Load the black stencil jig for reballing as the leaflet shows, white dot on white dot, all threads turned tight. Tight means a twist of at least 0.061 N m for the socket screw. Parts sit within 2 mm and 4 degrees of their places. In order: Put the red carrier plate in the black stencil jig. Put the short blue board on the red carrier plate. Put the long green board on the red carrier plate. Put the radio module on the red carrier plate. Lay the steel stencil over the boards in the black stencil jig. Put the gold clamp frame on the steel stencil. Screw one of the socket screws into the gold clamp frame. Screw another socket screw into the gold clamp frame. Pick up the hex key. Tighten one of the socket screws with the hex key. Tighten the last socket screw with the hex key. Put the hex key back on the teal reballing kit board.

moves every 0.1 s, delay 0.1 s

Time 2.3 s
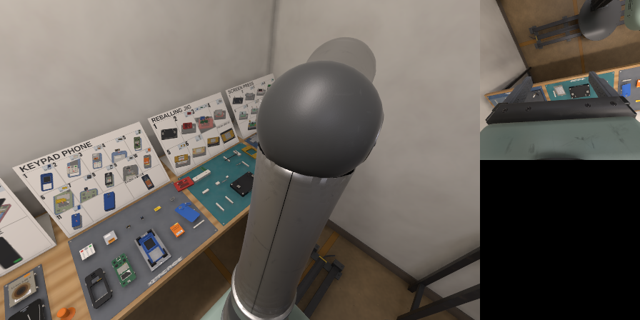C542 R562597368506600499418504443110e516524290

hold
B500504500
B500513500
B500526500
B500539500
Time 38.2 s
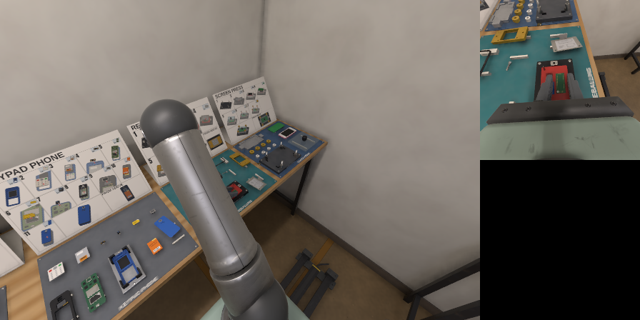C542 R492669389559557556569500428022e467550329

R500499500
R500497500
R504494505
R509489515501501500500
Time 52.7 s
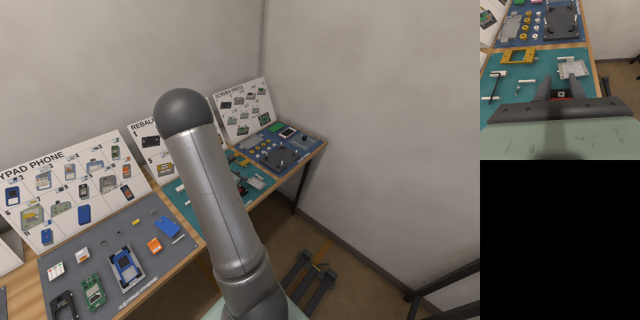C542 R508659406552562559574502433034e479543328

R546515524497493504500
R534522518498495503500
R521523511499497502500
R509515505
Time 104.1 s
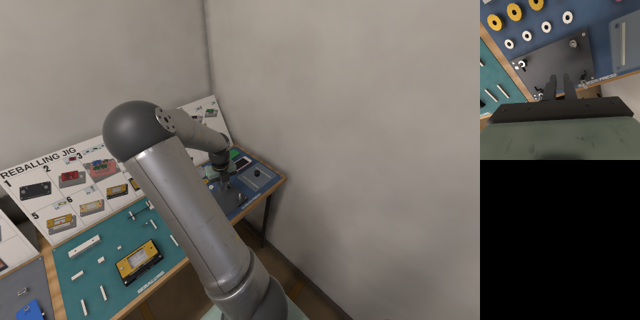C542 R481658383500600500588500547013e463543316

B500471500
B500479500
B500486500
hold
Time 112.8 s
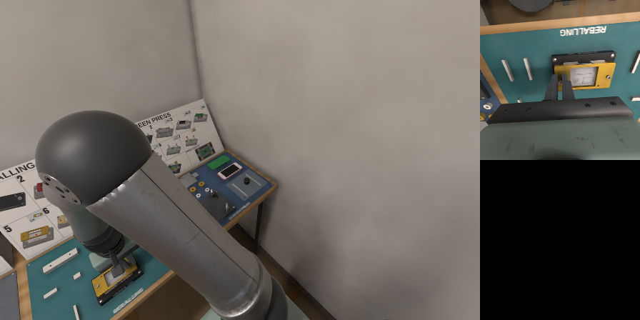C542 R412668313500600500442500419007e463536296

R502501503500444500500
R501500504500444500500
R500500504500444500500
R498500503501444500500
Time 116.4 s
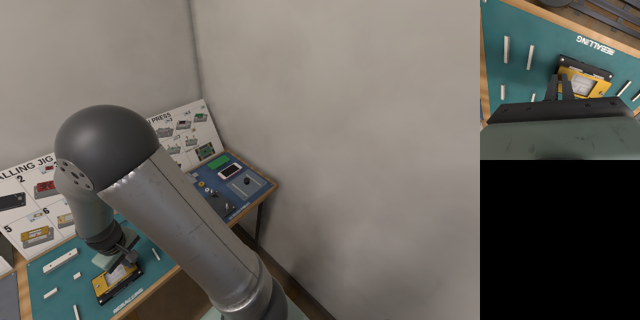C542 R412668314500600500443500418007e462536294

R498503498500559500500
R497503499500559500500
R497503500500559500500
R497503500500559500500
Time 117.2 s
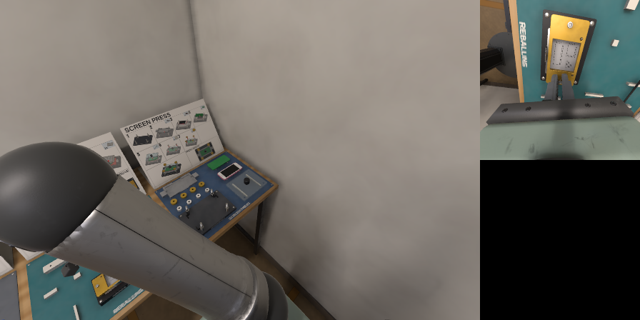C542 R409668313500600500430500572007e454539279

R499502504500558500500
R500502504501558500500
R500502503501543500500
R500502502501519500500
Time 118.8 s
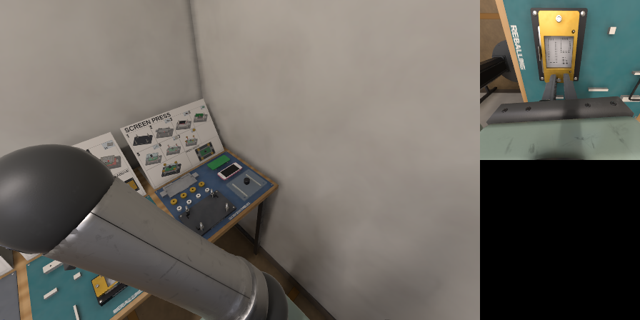C542 R410669315500600500413500548013e456538284

R500500500500445500500
R500500499499445500500
R500500500499445500500
R500500500500445500500
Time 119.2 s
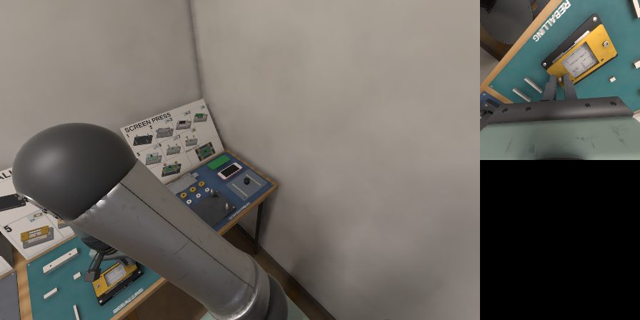C542 R410669315500600500406500466013e459537292

R500500500500445500500
R500500500500446500500
R500500500500446500500
R500500500500445500500
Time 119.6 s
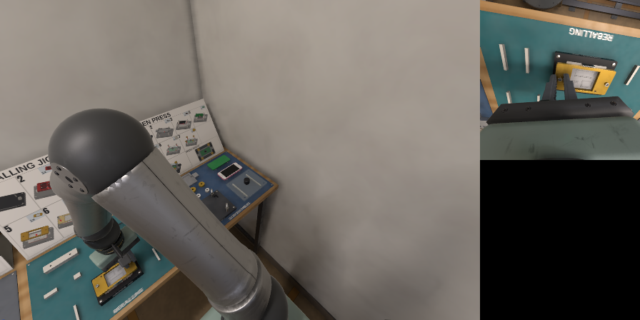C542 R410669315500600500464500407013e462537298

R500500500500445500500
R500500500500445500500
R501500500500445500500
R500501500500445500500
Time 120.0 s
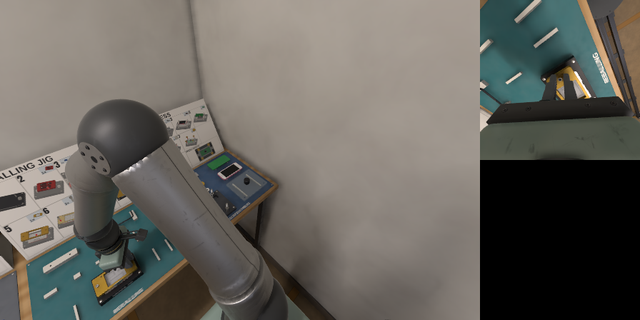C542 R410669315500600500547500412013e465538305

R500501500500445500500e504503513
R500500500500445500500
R500500500500446500500
R500500500500446500500
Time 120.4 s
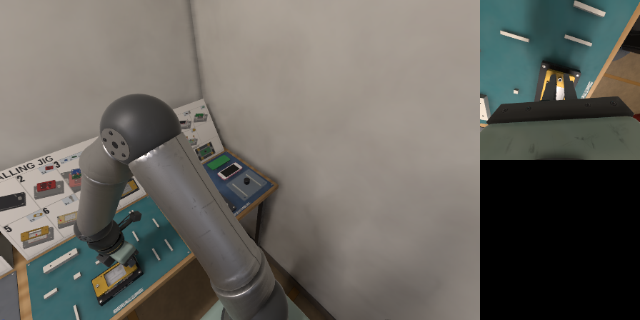C542 R410669315500600500597500477013e467540312

R500500500500445500500
R501500500500445500500
R500500500500445500500
R500500500500445500500
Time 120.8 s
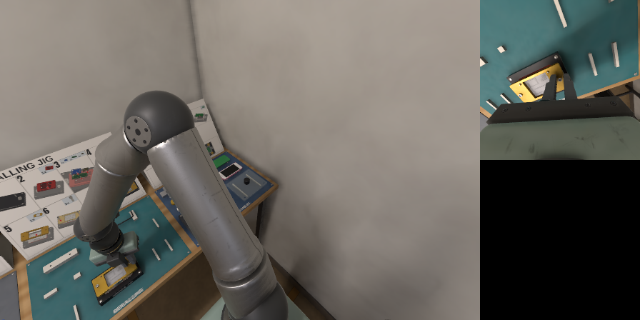C542 R410669315500600500582500558013e470542320

R500500500500460500500
R500501500500483500500
hold
hold
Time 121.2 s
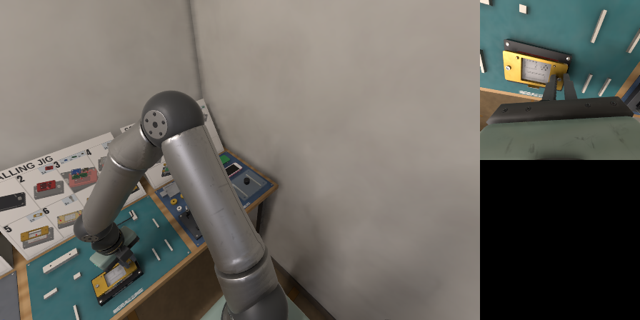C542 R410669315500600501546499589013e472544324

R500500500499504500487
R500500500499524500500
R500500500500545500500
R500500500501553500500
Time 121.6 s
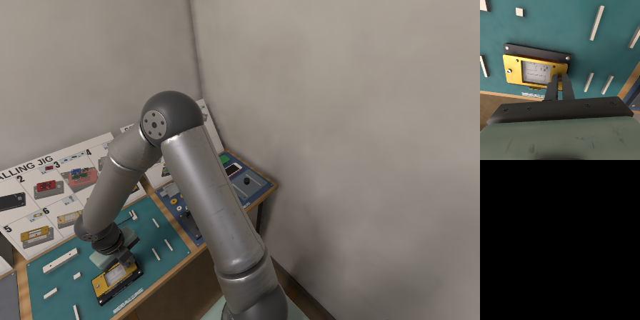C542 R410669315500600500567500574007e470543321

R500500500500555500500
R500500500500555500500
R500500500500555499500
R500500500500555499500
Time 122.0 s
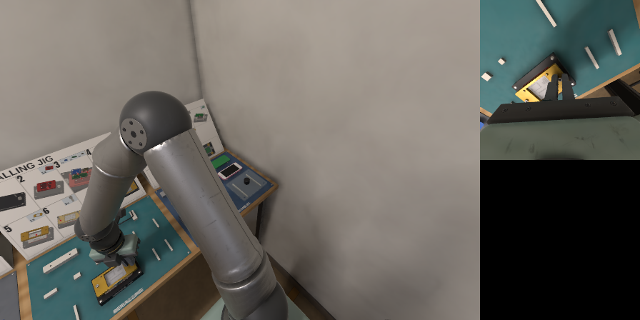C542 R410669315500600500600500499007e467540313

R500500500500555500500
R500500500500555500500
R500500500500555500500
R500500500500555500500
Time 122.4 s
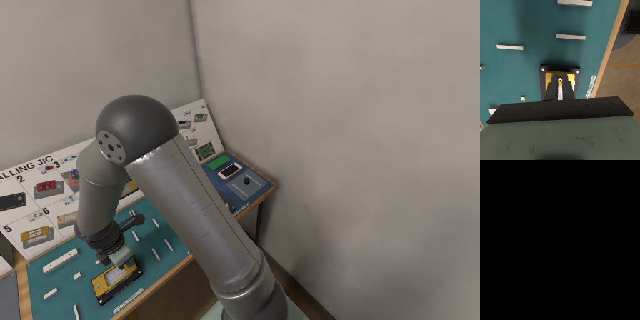C542 R410669315500600500564500424007e464538305

R500500500500555499500
R500500500500555499500
R500500500500555500500
R500500500500555500500
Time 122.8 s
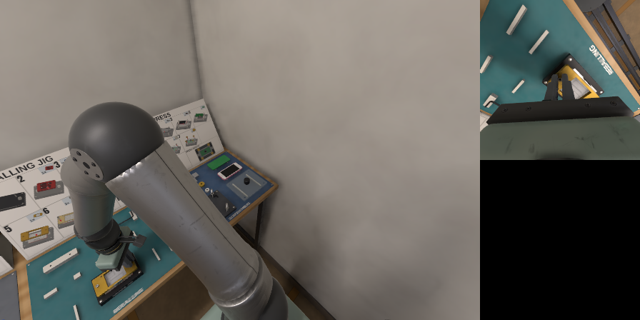C542 R410669315500600499485500401007e462537298

R500499500500554500500
R500499500500554500500
R500499500500555500500
R500499500500555500500
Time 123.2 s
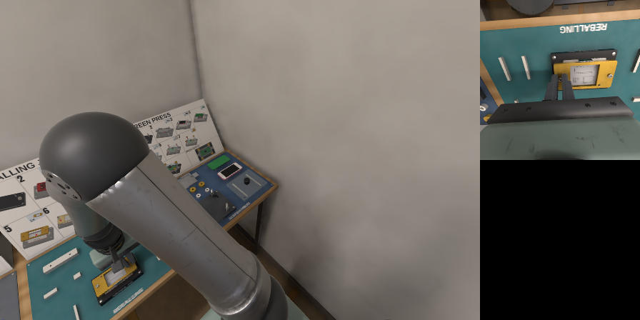C542 R410669315500600499416499446007e459537291

R500499500500555500500
R500499500500555499500
R500499500500555499500
R500499500501555500500
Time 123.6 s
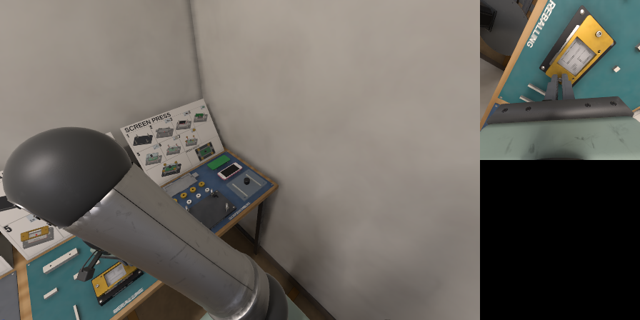C542 R410669315500600499404500528007e456538284

R500499500501555500500
R500499500500555500500
R500499500500554500500
R500499501501555500500
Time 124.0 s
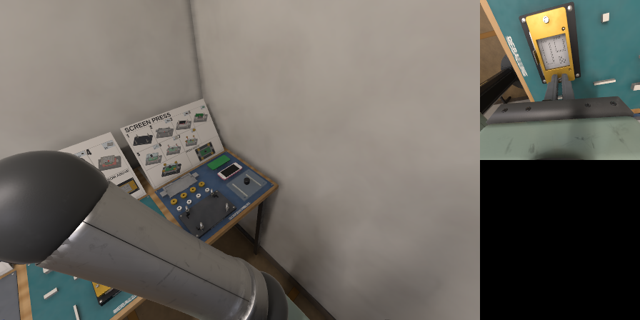C542 R410669315500600500458500591007e453540277

R500499501501551500500
R500499501500531500500
R500499500500510500500
hold
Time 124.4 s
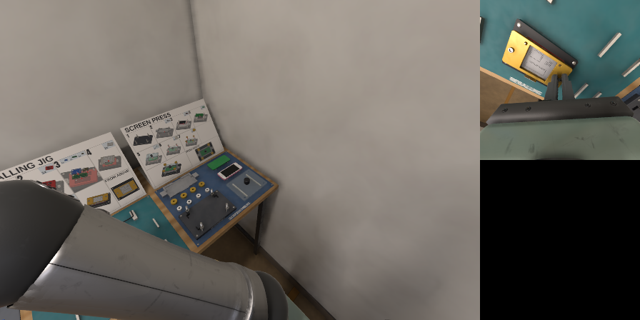C542 R410669315500600500517500599007e451542272

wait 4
R500498500
hold
hold
R500498500500477500510
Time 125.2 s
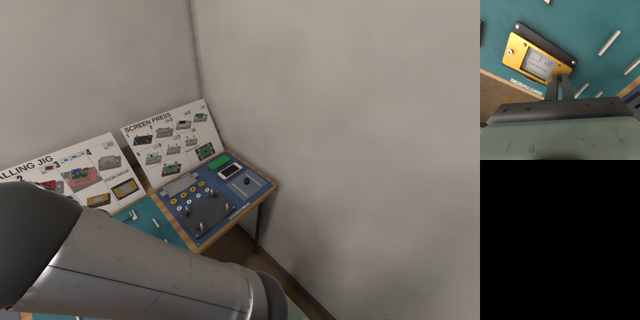C542 R410669315500600500516500599007e451542272

R500498500500453500506
R500498500500445500500
R500498500500445500500
R500498500500445500500
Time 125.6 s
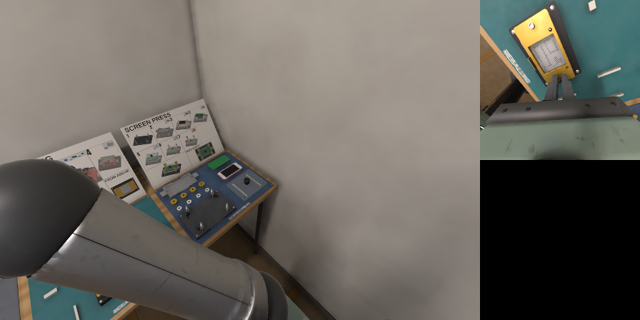C542 R410668315500600500442500582013e454539279

R500500500500445500500
R500501500499445500500
R501500500499445500500
R500500500500446500500
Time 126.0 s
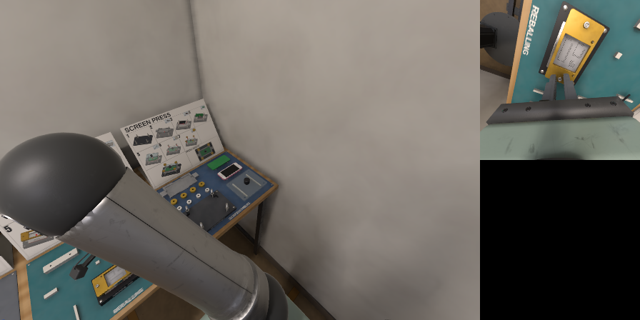C542 R410668315500600500400500510013e458538287

R500500500500445500500
R500500500500445500500
R500500500500445500500
R500500499500445500500
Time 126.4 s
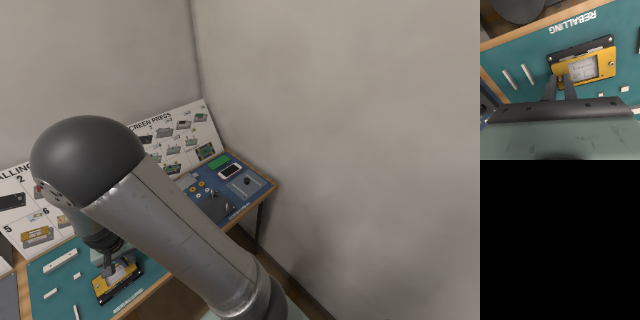C542 R410668315500600500427500431013e460537294

R500500500500445500500
R500500500500445500500
R500500500500445499500
R500500500500446499500
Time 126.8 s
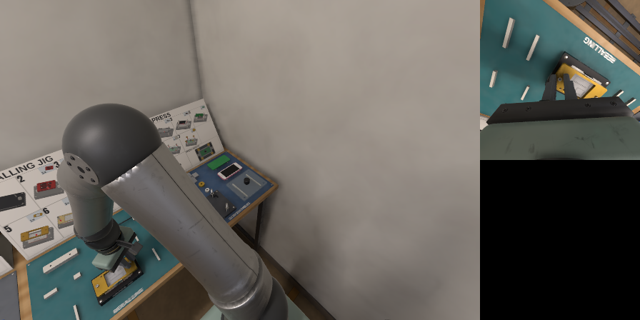C542 R410668315500600500504500400013e463537301

R500500500500446500500
R500500500500445500500
R501500500499445500500
R500500500499445500500e506503514
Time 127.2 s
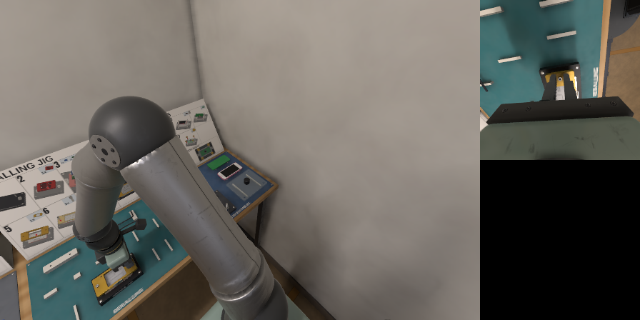C542 R410668315500600500578500437013e466539308

R500500500500445500500
R500500500500445500500
R500500501500446500500
R500500500500446500500
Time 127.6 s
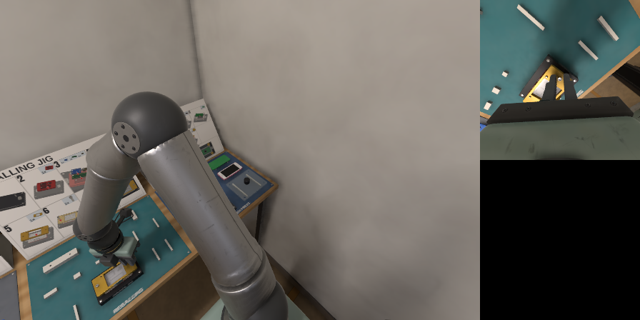C542 R410668315501600500599499517013e468540315

R500500499500445500500
R500501500500445500500
R500501500499449500500
R500500500499469500500
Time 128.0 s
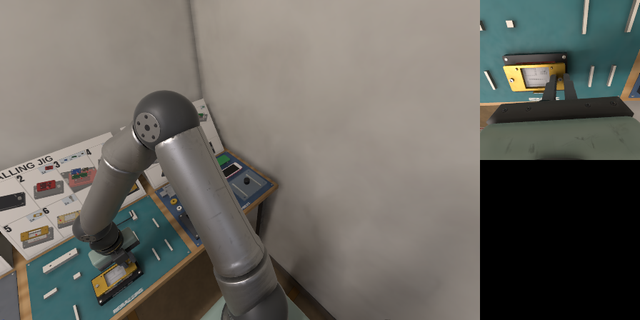C542 R410668315501600500554499584013e471544323

R500499500500490501500
R500500500
hold
hold
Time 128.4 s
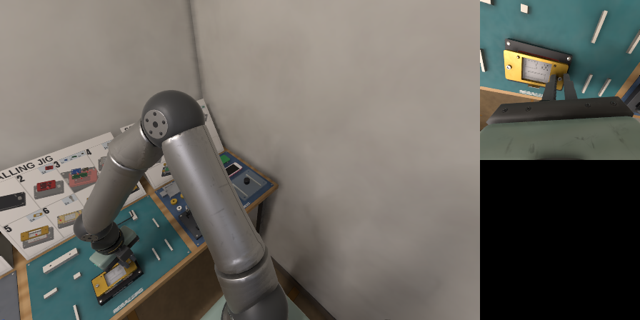C542 R410668315500600500546500589013e472544324

hold
hold
R500501499
hold
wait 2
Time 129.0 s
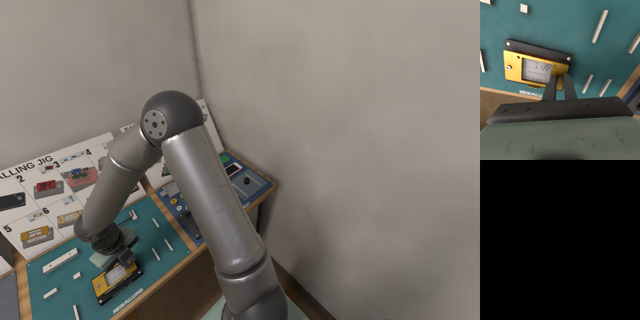C542 R410669315500600500546500589013e472544324

R500500500500523500487
R500500500500547500500
R500499500500555500500
R500499500500555500500
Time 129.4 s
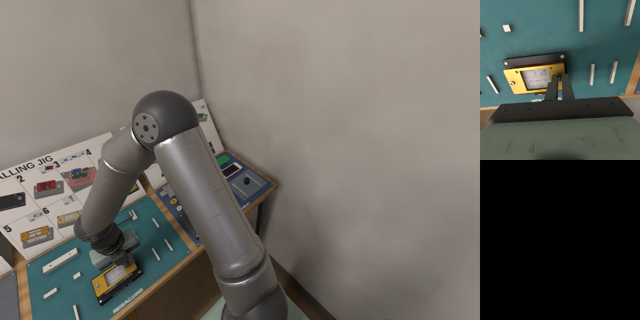C542 R410669315500600500587500549007e470541318

R500499500500555500500
R500499500500555500500
R500499500500555499500
R500499500500555499500
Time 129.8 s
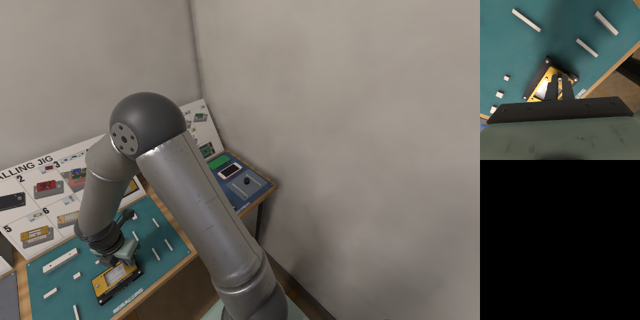C542 R410669315500600500594500467007e466539310

R500499500500555500500
R500499500500555500500
R500499500500555500500
R500499500500555500500
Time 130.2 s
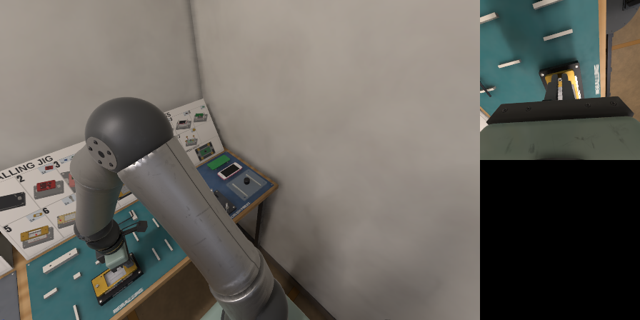C542 R410669315500600500537500407007e464538303

R500499500500555500500
R500499500500554499500
R500499500500554499500
R500499500500555500500
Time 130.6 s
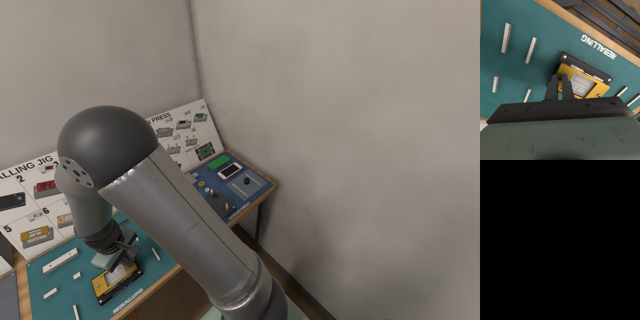C542 R410669315500600500455500411007e461537296

R500499500500555500500
R500499500500555500500
R500499500501555500500
R500499500501555500500
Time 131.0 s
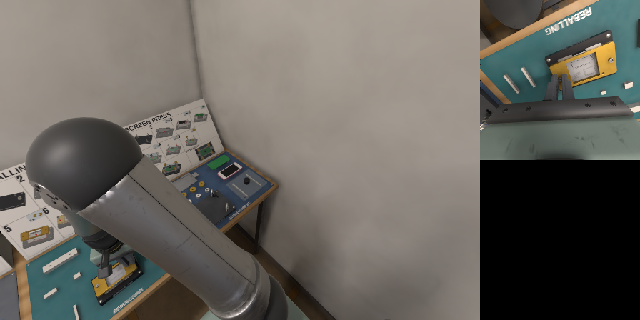C542 R410669315500600500403500476007e458538289

R500499500500555500500
R500499500500555500500
R500499500500555500500
R500499500500554500500
